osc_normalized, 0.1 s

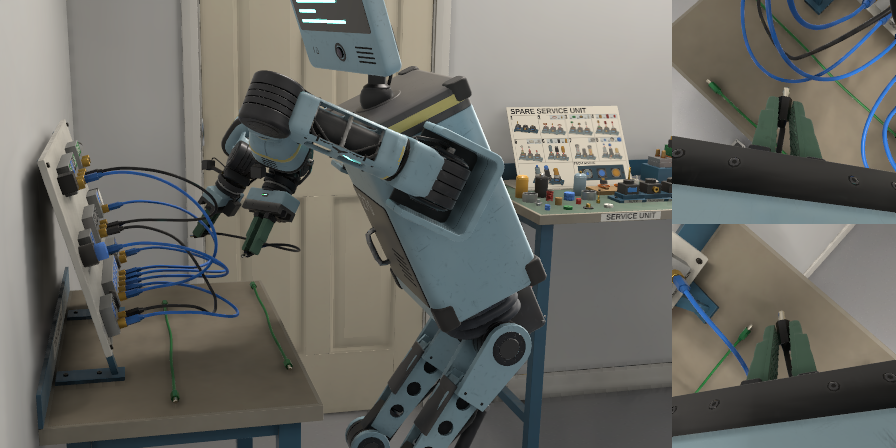R 452 -288 158, 49 -24 -84, -57 -81 -10, 13. L 377 51 202, 46 35 -82, 54 -84 -5, 13. Base. Camera 611 1815 674, -22 -95 -23, -97 22 1

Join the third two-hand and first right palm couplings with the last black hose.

[0.031, 0.060, 0.013, 0.029, -0.002, 0.117, 0.99, 0.066, -0.118, 0.060, -0.011, 0.014, -0.107, 0.99, 0.000, 0.000, 0.000]
